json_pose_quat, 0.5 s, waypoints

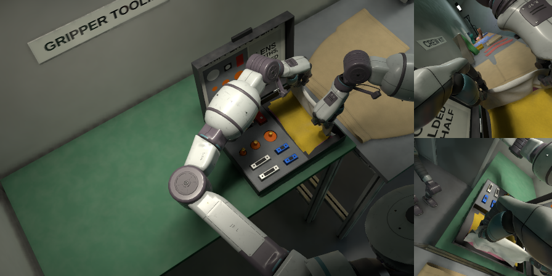R 666 -66 102, 6 -16 -98, -26 95 -17, 0, tips 20 49 154, 30 64 155, 6 62 155. L 836 -25 134, 7 -24 -97, -33 91 -25, 0, tips 21 -51 151, 31 -67 154, 6 -65 152. Base. Camera -41 510 1490, 48 -10 -87, -27 -96 -4
{"right": {"position": [0.666, -0.066, 0.102], "rotation": [0.017, -0.135, 0.987, -0.085], "gripper": 0.000, "thumb": [0.020, 0.049, 0.154], "index": [0.030, 0.064, 0.155], "middle": [0.006, 0.062, 0.155]}, "left": {"position": [0.836, -0.025, 0.134], "rotation": [0.016, -0.169, 0.977, -0.126], "gripper": 0.000, "thumb": [0.021, -0.051, 0.151], "index": [0.031, -0.067, 0.154], "middle": [0.006, -0.065, 0.152]}, "base": [0.000, 0.000, 0.000]}

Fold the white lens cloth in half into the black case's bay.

{"right": {"position": [0.664, -0.063, 0.100], "thumb": [0.024, 0.076, 0.144], "index": [0.029, 0.046, 0.147], "middle": [0.007, 0.053, 0.150]}, "left": {"position": [0.834, -0.021, 0.131], "thumb": [0.023, -0.067, 0.145], "index": [0.029, -0.055, 0.148], "middle": [0.006, -0.063, 0.151]}}
